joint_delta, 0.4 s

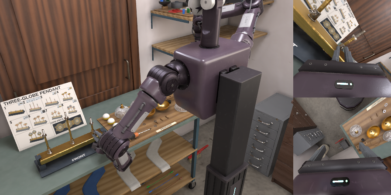R joints -24 129 23 109 -76 32 156, 424 -369 365, -7 -3 -100, 48 88 -6, 110. L joints 1 53 -63 78 64 5 -68, 492 375 96, 100 1 0, 0 -65 76, 15. Torso joints 855. Base. Camera -572 752 933, 72 -50 -49, -59 -81 -4

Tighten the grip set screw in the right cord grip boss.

R498500500500501499501500 L447483588511455535983500 T501 B500500500
